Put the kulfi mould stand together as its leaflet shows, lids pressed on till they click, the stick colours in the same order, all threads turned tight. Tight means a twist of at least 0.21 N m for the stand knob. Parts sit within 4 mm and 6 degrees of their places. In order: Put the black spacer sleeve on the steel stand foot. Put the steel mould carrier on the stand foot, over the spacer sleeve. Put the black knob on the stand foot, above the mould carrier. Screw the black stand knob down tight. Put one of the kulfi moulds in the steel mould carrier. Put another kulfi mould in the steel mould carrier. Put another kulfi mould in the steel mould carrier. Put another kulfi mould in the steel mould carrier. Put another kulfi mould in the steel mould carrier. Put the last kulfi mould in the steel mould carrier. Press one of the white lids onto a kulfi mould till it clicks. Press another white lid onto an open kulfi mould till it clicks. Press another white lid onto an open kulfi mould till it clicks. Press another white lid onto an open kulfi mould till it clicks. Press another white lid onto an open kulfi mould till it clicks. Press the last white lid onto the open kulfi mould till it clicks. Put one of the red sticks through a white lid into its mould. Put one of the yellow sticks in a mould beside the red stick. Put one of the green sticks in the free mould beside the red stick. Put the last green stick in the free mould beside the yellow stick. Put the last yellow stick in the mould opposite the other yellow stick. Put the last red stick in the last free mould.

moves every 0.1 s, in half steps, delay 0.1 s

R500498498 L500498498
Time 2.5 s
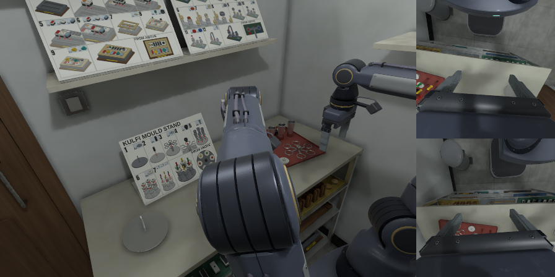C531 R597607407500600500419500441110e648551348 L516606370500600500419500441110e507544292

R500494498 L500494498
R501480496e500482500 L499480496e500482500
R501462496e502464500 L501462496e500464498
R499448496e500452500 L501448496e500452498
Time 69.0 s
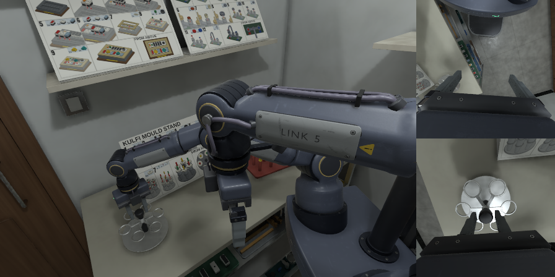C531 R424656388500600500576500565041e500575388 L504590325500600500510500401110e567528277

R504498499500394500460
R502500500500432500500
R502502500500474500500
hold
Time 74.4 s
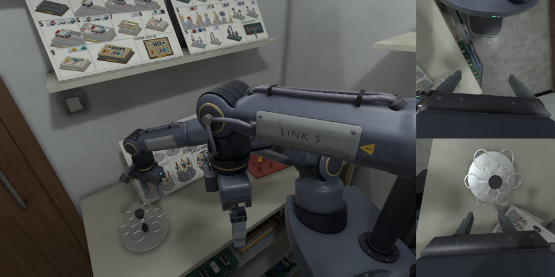C531 R441645403500600503408499540056e509562372 L504590325500600500510500401110e567528277

R606504598507496496500
R605504600508494498500e529460528
R603504603508494498500e526468533
R602504605507494496500e523472542
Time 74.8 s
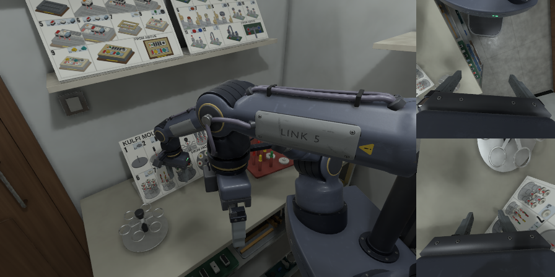C531 R462646423502600508407499537056e517551377 L504590325500600500510500401110e567528277

R602504605507496496500e521474551
R597504604507494496500e519478553
R596504606508494498500e518484557
R594504609508494498500
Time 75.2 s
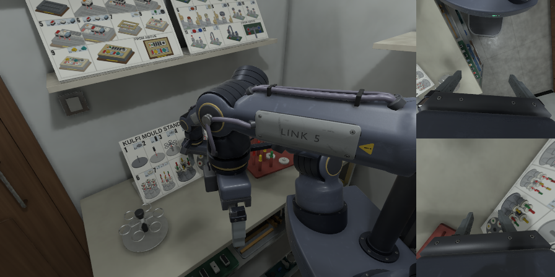C531 R482647444503599512406499533056e522545387 L504590325500600500510500401110e567528277

R593504611508496498500
R593504611507496496500
R589504612505496497500
R587504613506494499500
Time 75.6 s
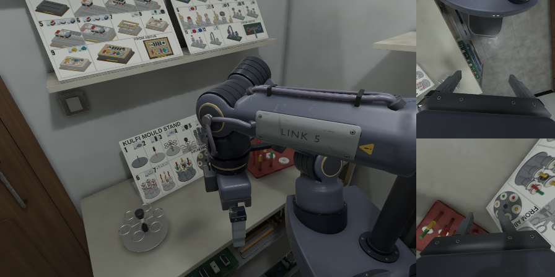C531 R500648467504598517404499529056e526543401 L504590325500600500510500401110e567528277

R585502613508494498500
R587502615508494498500
R582504610508496498500
R577502605508496498500
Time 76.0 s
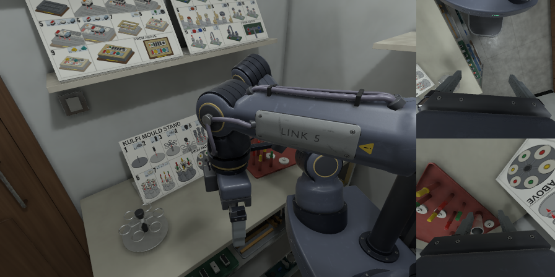C531 R518649491505598521403500525056e529545417 L504590325500600500510500401110e567528277

R559500580
R539500552504498499500
R518500522
hold
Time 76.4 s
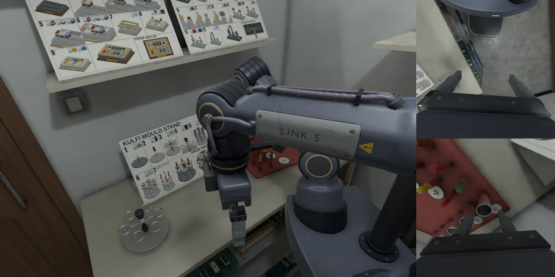C531 R530650508506597525403500523056e532549429 L504590325500600500510500401110e567528277

hold
hold
R503518497
R503536495500498500500
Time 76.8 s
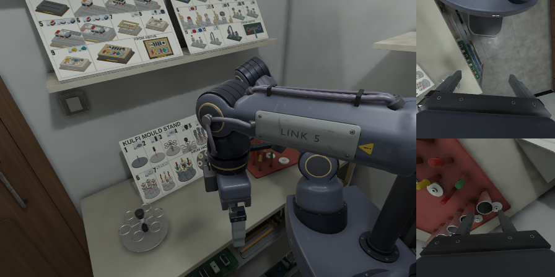C531 R531650509506597525403500523056e532550429 L504590325500600500510500401110e567528277

R503546495500496500500
R501538496500494500500
R503524497
R501510498500500500460
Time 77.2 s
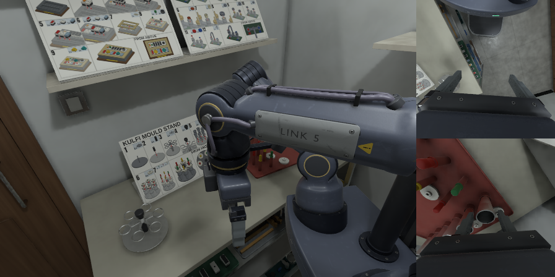C531 R531659509506597525402500520056e531553432 L504590325500600500510500401110e567528277

R502500500500504500460
R500498500500504502460
R502498500500504502500
hold
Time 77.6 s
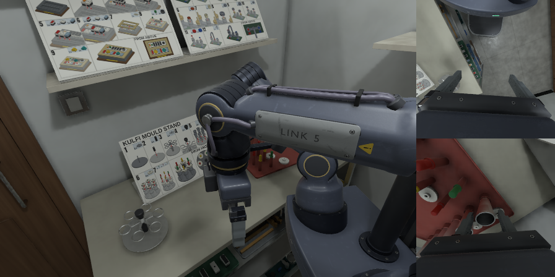C531 R531660509506597525403500522052e530554433 L504590325500600500510500401110e567528277

R501498498500500500460
R501494498500500500490
R501478498500500500490
R501454498500500500490
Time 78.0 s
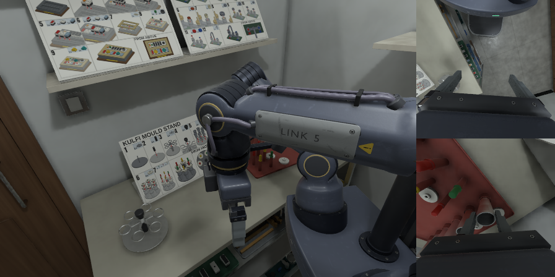C531 R531659509506597525403500523043e530554433 L504590325500600500510500401110e567528277

R498416492500498500500e514462464
R490390478500494500500
R471402441500486500500
R454432404500478500500
